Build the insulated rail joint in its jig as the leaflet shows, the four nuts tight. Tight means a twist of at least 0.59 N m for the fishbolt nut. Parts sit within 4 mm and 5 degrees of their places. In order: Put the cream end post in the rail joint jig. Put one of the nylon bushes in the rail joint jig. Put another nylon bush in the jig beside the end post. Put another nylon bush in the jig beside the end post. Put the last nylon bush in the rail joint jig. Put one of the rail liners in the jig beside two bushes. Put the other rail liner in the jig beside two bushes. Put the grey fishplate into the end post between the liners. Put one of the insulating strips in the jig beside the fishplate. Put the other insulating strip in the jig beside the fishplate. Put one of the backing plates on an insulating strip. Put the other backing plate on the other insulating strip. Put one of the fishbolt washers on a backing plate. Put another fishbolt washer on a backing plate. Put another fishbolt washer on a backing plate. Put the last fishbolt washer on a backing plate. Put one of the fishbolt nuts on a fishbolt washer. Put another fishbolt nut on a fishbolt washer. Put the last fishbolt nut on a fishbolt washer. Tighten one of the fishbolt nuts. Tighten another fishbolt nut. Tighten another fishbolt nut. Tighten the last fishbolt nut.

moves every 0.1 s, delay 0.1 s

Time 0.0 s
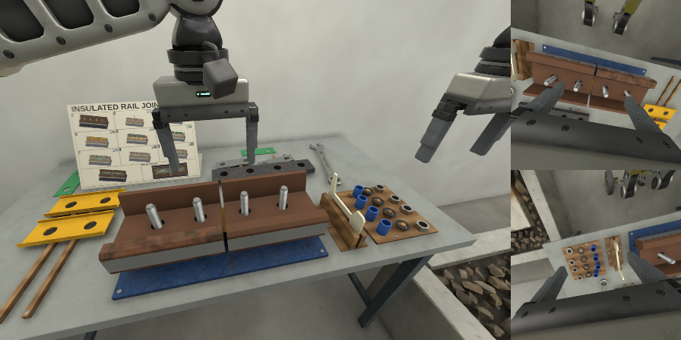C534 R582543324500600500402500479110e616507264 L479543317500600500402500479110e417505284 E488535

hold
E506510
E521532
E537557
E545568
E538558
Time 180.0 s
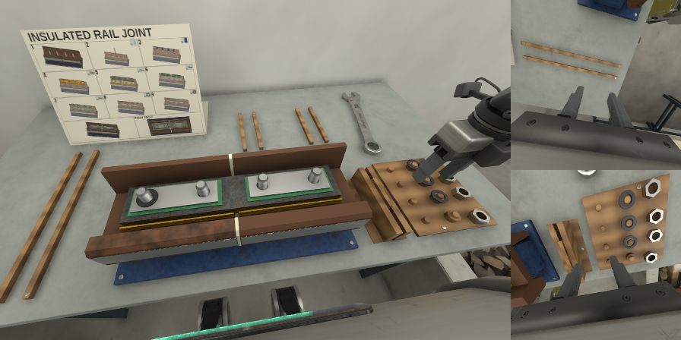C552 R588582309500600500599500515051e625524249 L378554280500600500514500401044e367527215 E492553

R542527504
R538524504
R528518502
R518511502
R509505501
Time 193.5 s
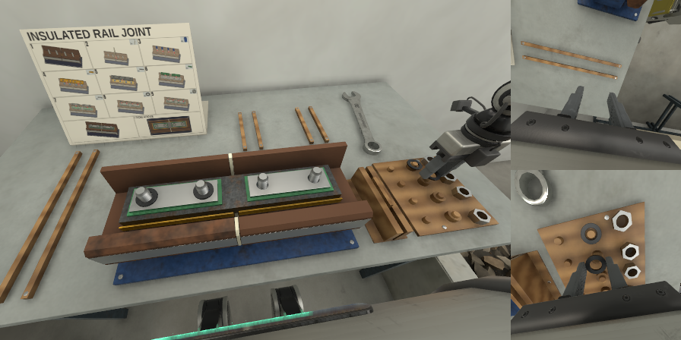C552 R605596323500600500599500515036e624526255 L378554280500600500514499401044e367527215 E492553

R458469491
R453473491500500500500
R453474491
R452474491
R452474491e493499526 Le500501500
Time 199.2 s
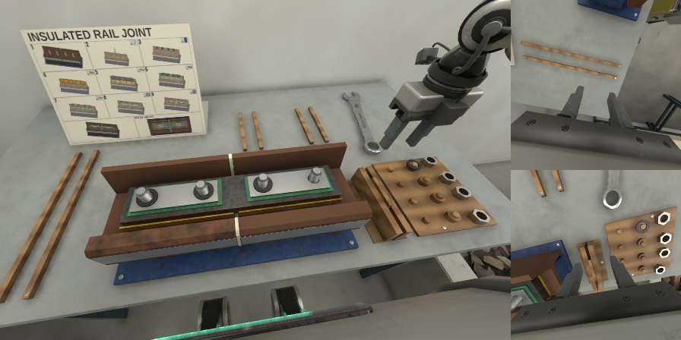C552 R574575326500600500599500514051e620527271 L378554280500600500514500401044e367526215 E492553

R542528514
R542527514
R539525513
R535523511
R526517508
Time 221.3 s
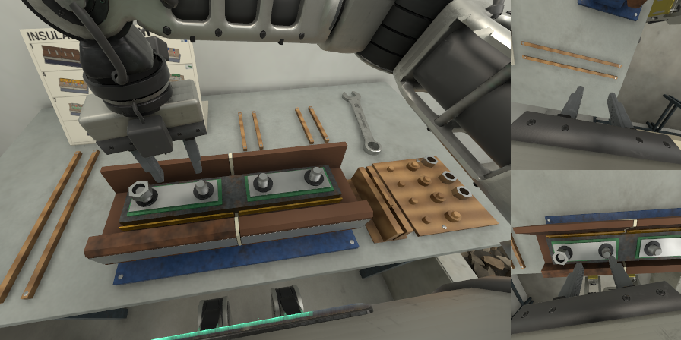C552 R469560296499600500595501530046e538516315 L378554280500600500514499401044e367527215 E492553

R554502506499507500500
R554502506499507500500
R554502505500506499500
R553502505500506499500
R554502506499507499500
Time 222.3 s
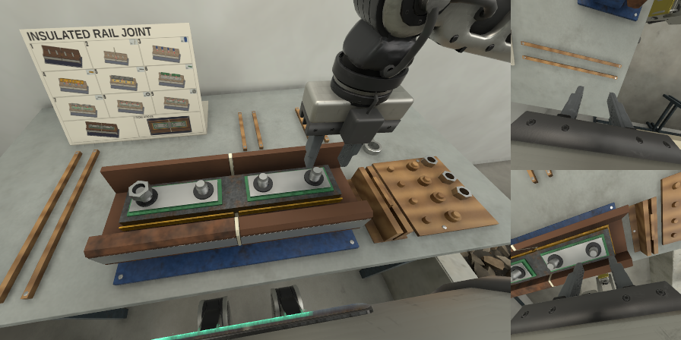C552 R528562303499600500600501505046e599522299 L378554280500600500514499401044e367527215 E492553

R553502506500506499500
R553505506500507499500
R553508506500507499500
R552513505500506500500
R550517506500506500500
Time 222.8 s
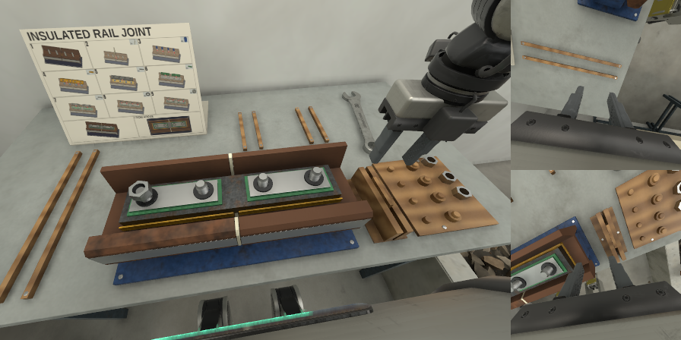C552 R557564306500600500600500493046e619525272 L378554280500600500514499401044e367527215 E492553

R549520505500506499500
R548522505500506499500
R548523506500506500500
R548523506500506500500
R548523505501506499500
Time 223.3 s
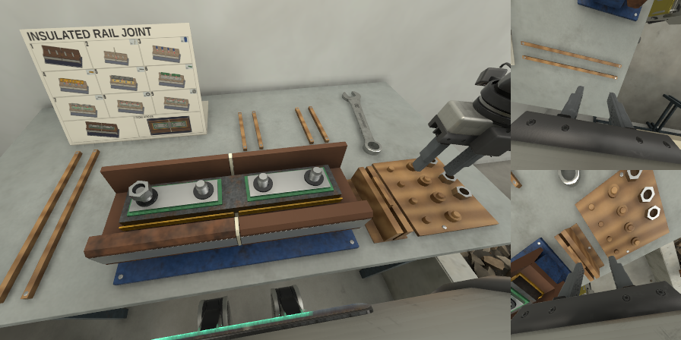C552 R584575309499600499598500481046e625524250 L378554280500600500514500401044e367527215 E492553

R548523505501506499500e501499484
R548523505500506500500e501502490
R547523506500506500500
R545522505500505500500
R540519504500505499500
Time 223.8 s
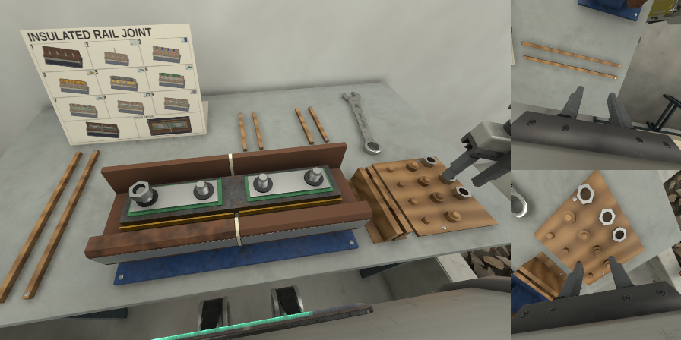C552 R611588312499600500595500470046e625524242 L378554280500600500514500401044e367527215 E492553

R529514503501504499500
R518509503
R509504501500501500500
hold
R500500500
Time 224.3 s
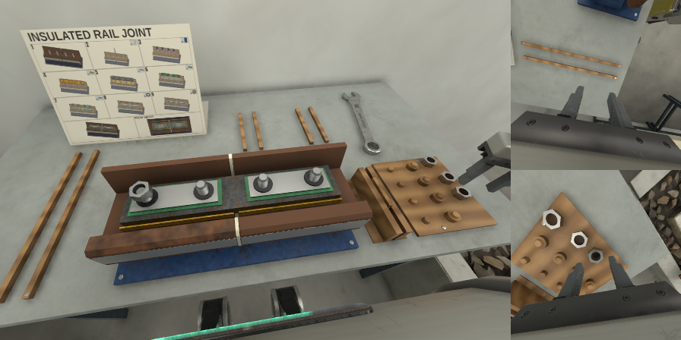C552 R625595314500600500594500465046e625524244 L378554280500600500514499401044e367527215 E492553

hold
R500501500
R499507501
R499514501
R500518501
R500518501501499499500
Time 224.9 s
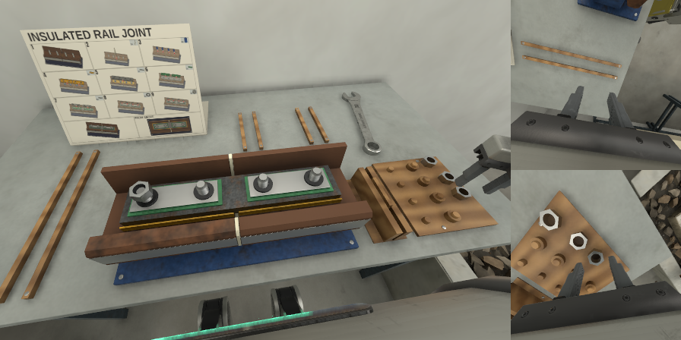C552 R625598314500600500594500465046e625524245 L378554280500600500514499401044e367527215 E492553

R500515500
R499512500
R500507500
R500503500
hold
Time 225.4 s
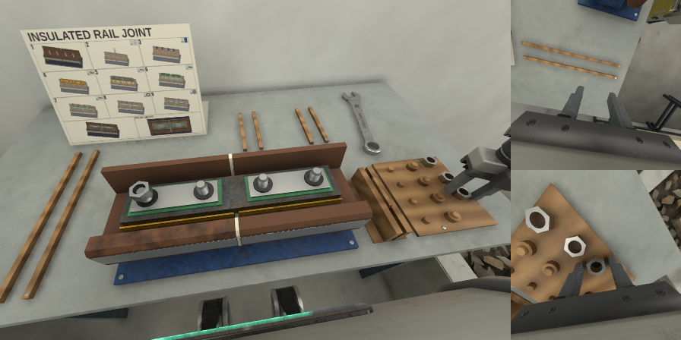C552 R625606314501600500594500465046e625525247 L378554280500600500514499401044e367527215 E492553

hold
R500500500500500500460
R500500500500500500460
R500500500500500500460
R500500500500500500490
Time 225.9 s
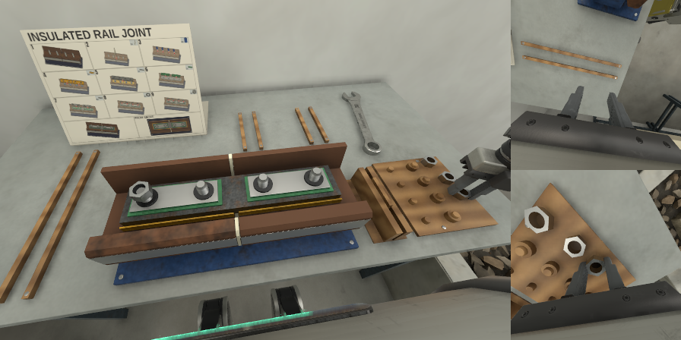C552 R625606314501600500594500465029e625525247 L378554280500600500514499401044e367527215 E492553

R500500500500500500490
R500500500500500500490
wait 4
R500491500
R499481500
R493469500
R486461499
R473462497499497500500e501502492
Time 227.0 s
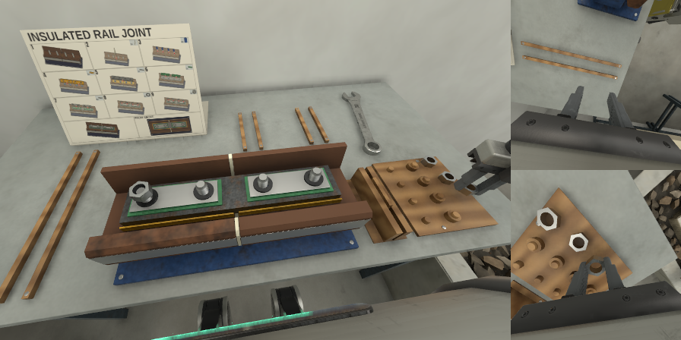C552 R624598314501600501594500465029e625524244 L378554280500600499514499401044e367527215 E492553

R461468496499495501500
R454474495500494501500
R451478495500494500500
R450479495500495500500
R450478495499495501500
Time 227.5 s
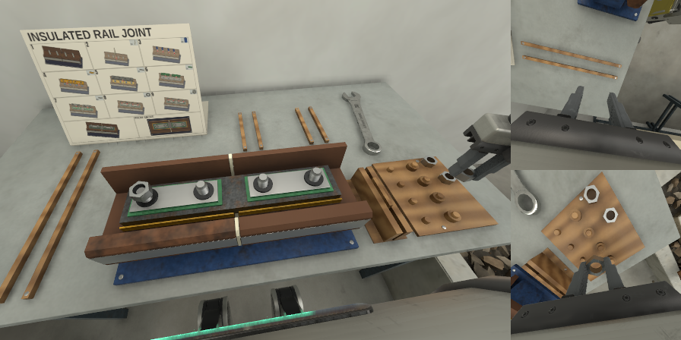C552 R603581312501600501596499474029e625524243 L378554280500600500514499401044e367527215 E492553

R451478495499495501500
R451478495500495501500
R450479495500495500500
R450479495499494500500
R450482495499494501500
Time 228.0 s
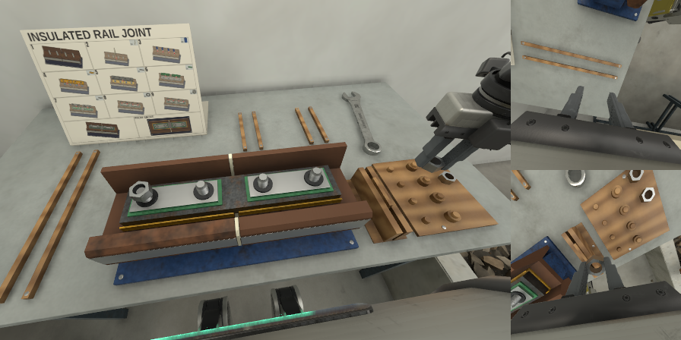C552 R576569309501600501599500483029e624525256 L378554280500600500514499401044e367527215 E492553

R449485495500495501500
R447489495500495500500e478496549
R446493495500494500500e473493551
R446496494500494501500
R446498494500494501500
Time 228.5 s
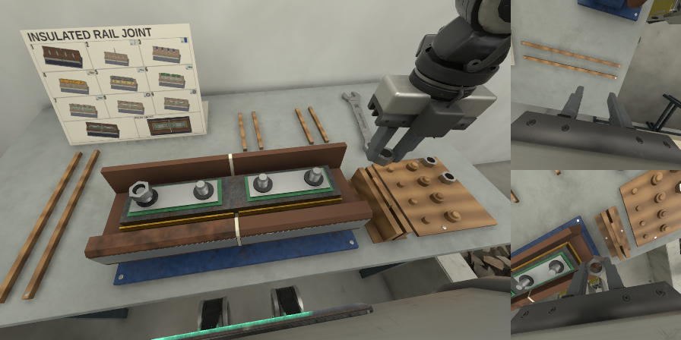C552 R547562306501600500600499494029e613524283 L378554280500600499514499401044e367527215 E492553

R446500495500494501500
R446500495500494500500
R446500494500495500500
R446500494500494501500
R446500494500494501500e447493524
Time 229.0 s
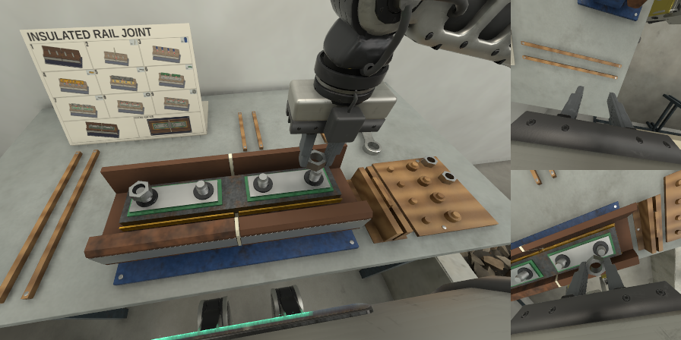C552 R518561302501600500600499505029e588521307 L378554280500600500514499401044e367527215 E492553

R446500494500494501500e445491518
R446501495500493501500
R447503495500494501500
R450504495500495501500
R455506495500496500500
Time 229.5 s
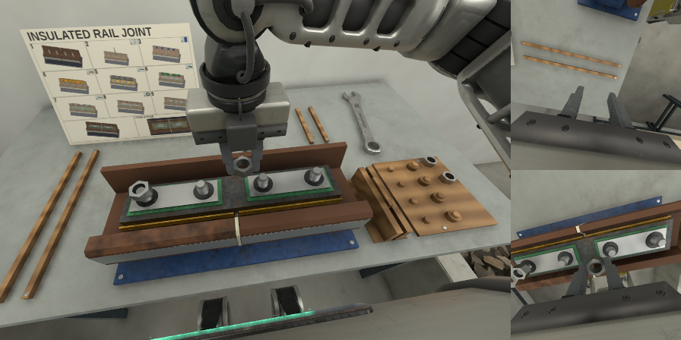C552 R488562299500600500599500516029e557518316 L378554280500600499514499401044e367527215 E492553

R467505496500497500500
R479503498500498501500
R490502500
hold
hold
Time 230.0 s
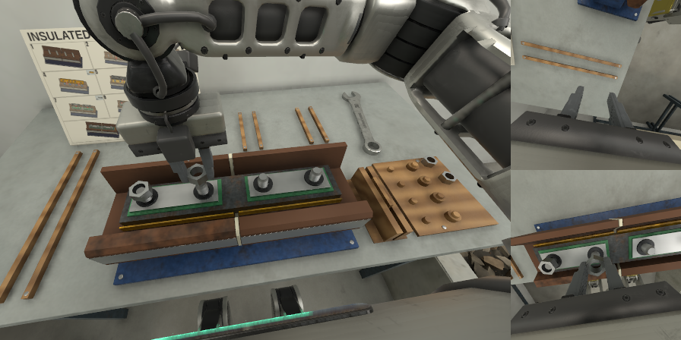C552 R472564297500600500598500521029e541519316 L378554280500600500514500401044e367527215 E492553

R501499500
hold
hold
R500504499500499500500
R500508499
R500510499500499499500
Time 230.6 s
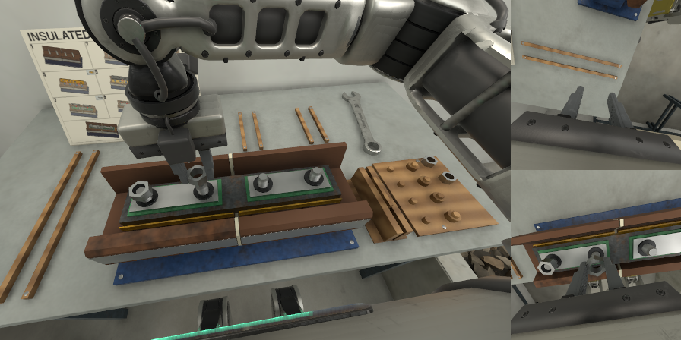C552 R472565297500600500598500522029e542519316 L378554280500600500514499401044e367527215 E492553

R500511499
R500511500
R500509500
R500505500
R501502500500500500513
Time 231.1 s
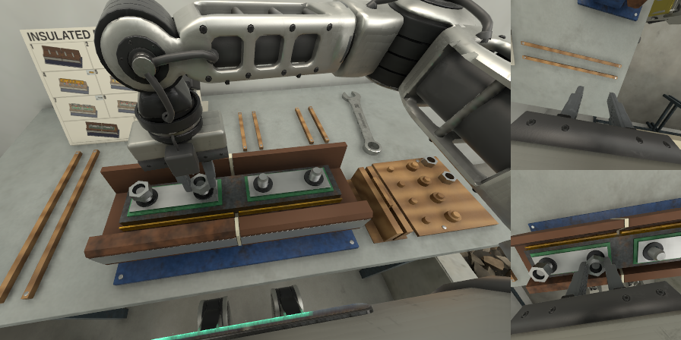C552 R472571297500600500597500522029e541522316 L378554280500600499514499401044e367527215 E492553

hold
hold
hold
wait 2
R500492500
R502483500
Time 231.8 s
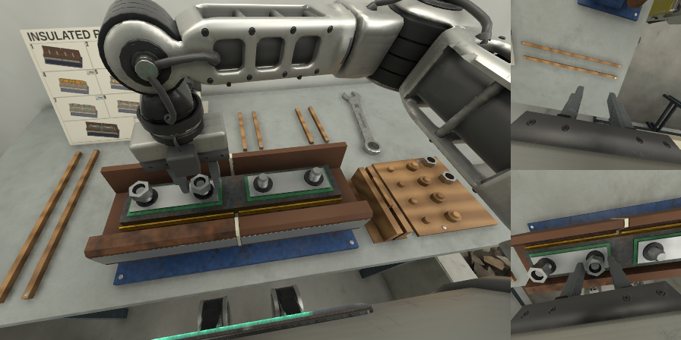C552 R472571297500600500597500522042e542522316 L378554280500600500514499401044e367527215 E492553

R511476502
R524474504500501500504
R538483507
R548495509
R552501510
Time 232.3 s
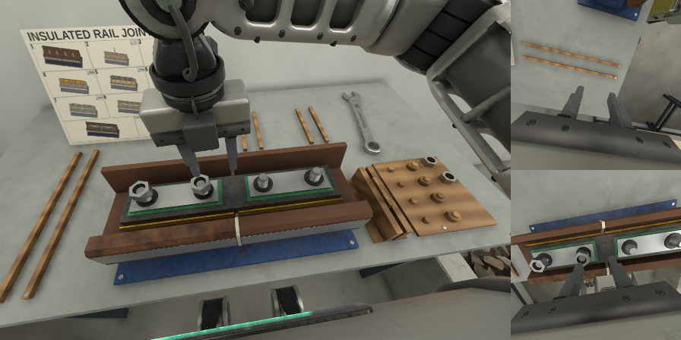C552 R482560299500600500598500521046e551517316 L378554280500600500514500401044e367527215 E492553

R553502509500501500500
R552502509
R552502509500501499500
R552502509
R552502510
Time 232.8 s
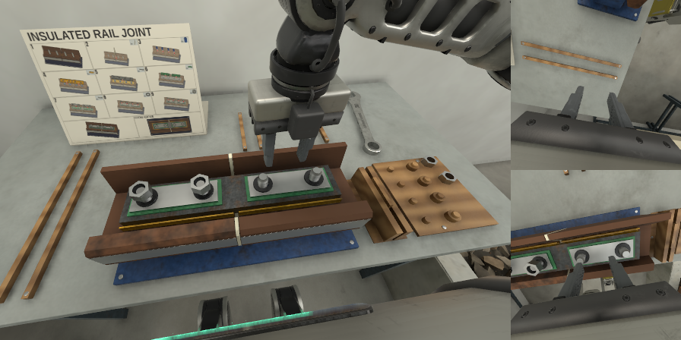C552 R511561304500600500598500520046e582521310 L378554280500600500514499401044e367527215 E492553

R553502510500501500500
R553502510
R552502509500501499500
R552502509500501499500
R552505510
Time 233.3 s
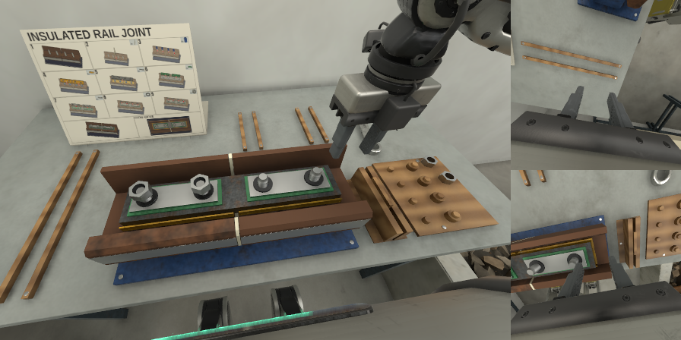C552 R540562309500600500598500519046e607524291 L378554280500600500514499401044e367527215 E492553

R552508510500501500500
R550512509
R549516509
R548520509500501499500
R548522509
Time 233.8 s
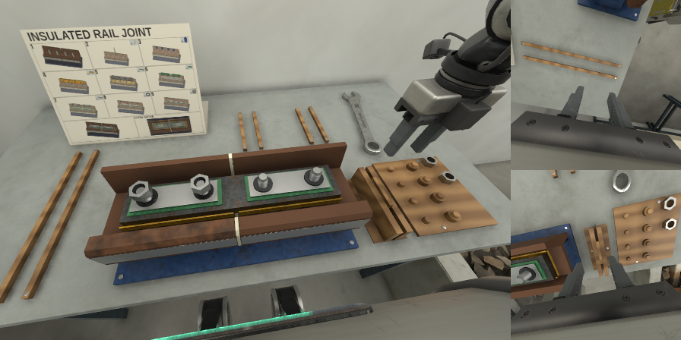C552 R568567315499600500598501517046e621526267 L378554280500600500514500401044e367527215 E492553

R547524509
R547524509501501500500
R547523508
R546523508
R546524509
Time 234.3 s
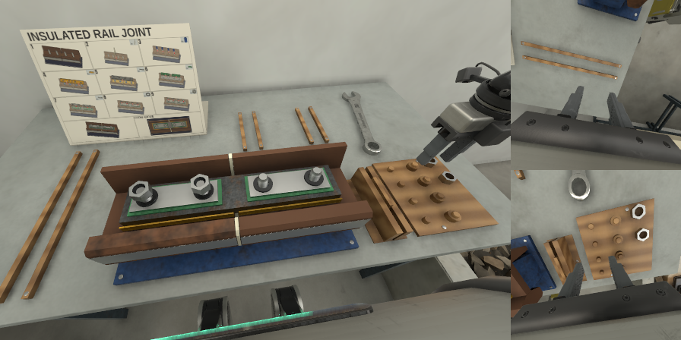C552 R594580320499600500599501516046e624525254 L378554280500600500514500401044e367527215 E492553

R546523509500501499500
R544521508
R539519507500501500500
R528515506
R518510504
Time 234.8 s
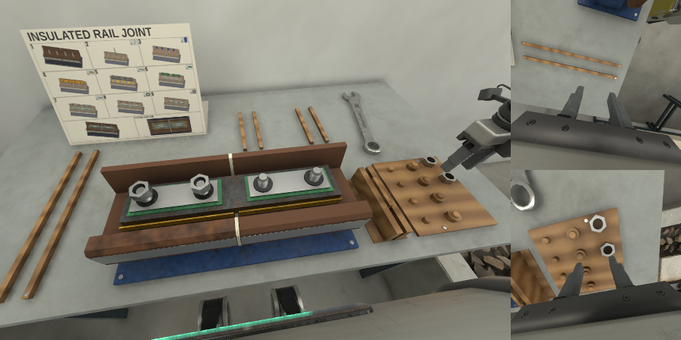C552 R618592324500600500599500514046e625525253 L378554280500600500514500401044e367527215 E492553

R508504502
hold
hold
R501507501
R502515501
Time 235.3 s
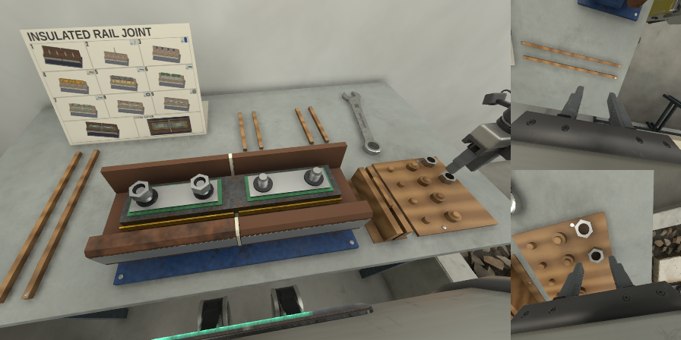C552 R623595325500600500599500514046e624526255 L378554280500600500514499401044e367527215 E492553

R502519501
R501518501
R500515501
R500512501
R500507500
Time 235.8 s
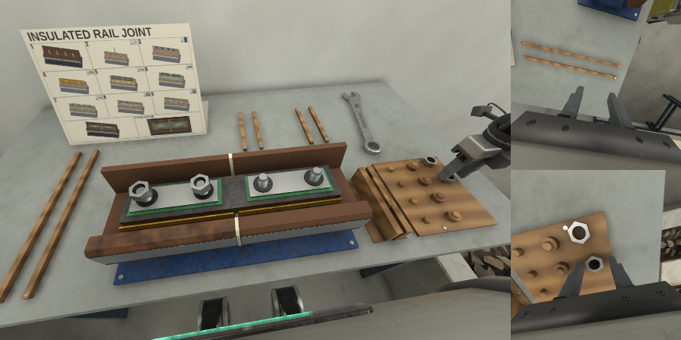C552 R624604326500600500599500514046e624527257 L378554280500600500514499401044e367527215 E492553

R500503500
hold
hold
R500500500500500500460
R500500500500500500460
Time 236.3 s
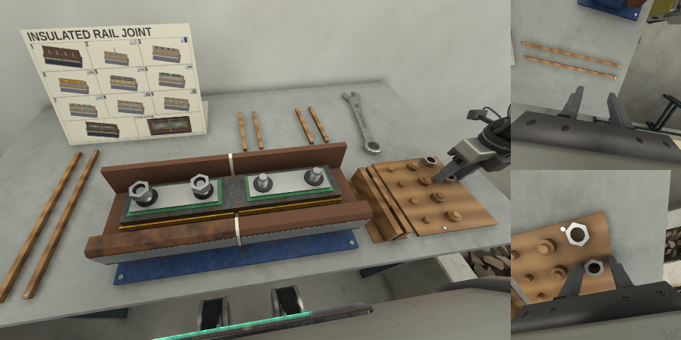C552 R624606326500600500599500514046e624528258 L378554280500600500514499401044e367527215 E492553

R500500500500500500460
R500500500500500500490
R500500500500500500490
R500500500500500500490
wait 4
R500492500
R499482500
R494469499
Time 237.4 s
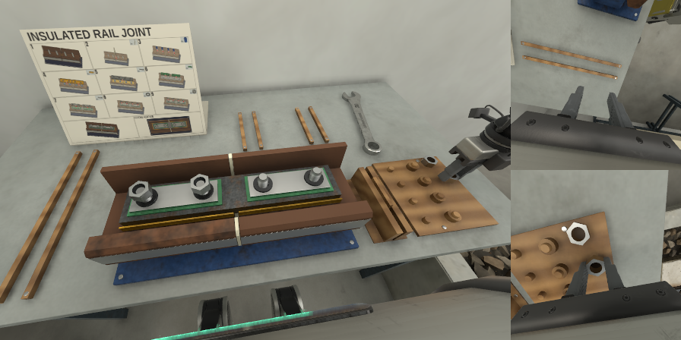C552 R624603326500600500599500514029e624527257 L378554280500600499514499401044e367527215 E492553

R487461497
R474463494
R462469492
R455474492500500500500
R452478491
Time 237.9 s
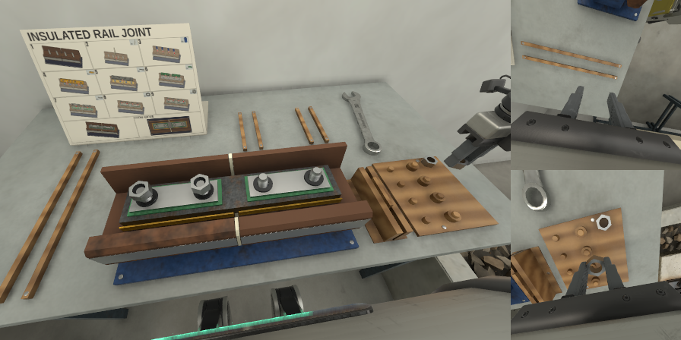C552 R610585323500600501599500514029e625524253 L378554280500600499514499401044e367527215 E492553

R451480490
R452480491
R452479491
R452479491
R452479491
